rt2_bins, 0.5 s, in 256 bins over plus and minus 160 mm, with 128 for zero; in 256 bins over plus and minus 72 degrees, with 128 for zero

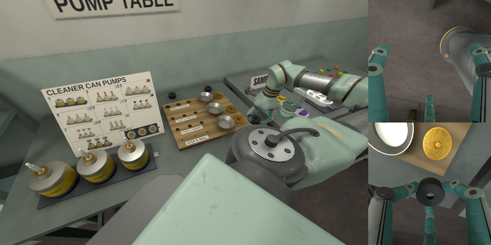R 94 -645 85, 0 -1 -100, -60 -80 0, 43, tips 0 -28 146, 26 16 146, -26 15 146. L 301 383 188, 0 0 -100, 33 -95 0, 142, tips 0 82 147, 71 -41 147, -71 -41 147. Base. Head -50 48. Camera 72 -61 569, 43 -52 -74, -77 -64 0

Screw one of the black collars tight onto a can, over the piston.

0 196 193 148 127 128 154 205 128 128 128 128 128 128 128 128 128 128 128 128 128 128 128 0 128 128 128 128 128 128 128 128 128 128 128 128 128 128
